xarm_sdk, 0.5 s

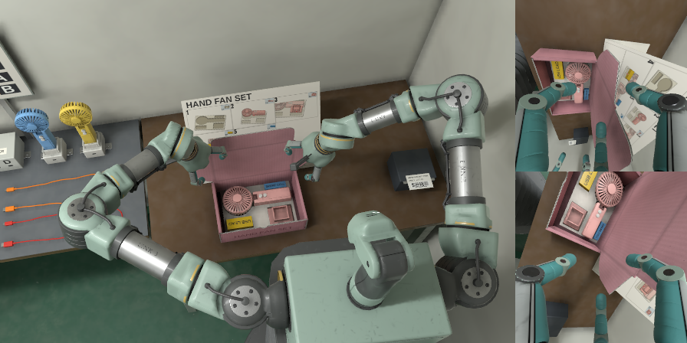R 483 14 1056, 25 21 -95, 96 4 26, 82, tips 0 -49 147, 42 25 146, -42 24 146. L 502 294 1057, 25 -22 -94, 75 66 4, 81, tips 0 49 147, 42 -24 147, -42 -24 146. Base. Camera -180 218 2299, 46 -5 -89, -10 -99 0
right.set_servo_cartesian([483.3, 14.0, 1056.2, 164.6, -11.0, 95.1])
right.set_gripper_position(489)
right.move_thumb(0.0, -49.0, 146.6)
right.move_index(42.1, 24.7, 146.1)
right.move_middle(-42.4, 24.3, 146.3)
left.set_servo_cartesian([502.0, 294.2, 1057.4, 177.3, 19.4, 130.5])
left.set_gripper_position(487)
left.move_thumb(0.0, 48.8, 146.7)
left.move_index(42.0, -24.4, 146.6)
left.move_middle(-42.1, -24.4, 146.4)
base.move(0.0, 0.0, 0.0)

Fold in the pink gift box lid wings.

right.set_servo_cartesian([521.9, 16.3, 1058.1, 162.1, -7.5, 117.9])
right.move_thumb(0.0, -48.2, 146.5)
right.move_index(42.4, 24.9, 146.1)
right.move_middle(-42.9, 24.1, 146.3)
left.set_servo_cartesian([502.1, 294.3, 1057.2, 177.3, 19.4, 130.5])
left.set_gripper_position(489)
left.move_thumb(0.0, 49.0, 146.7)
left.move_index(42.4, -24.5, 146.6)
left.move_middle(-41.9, -24.2, 146.3)
base.move(-0.1, 0.1, 0.0)
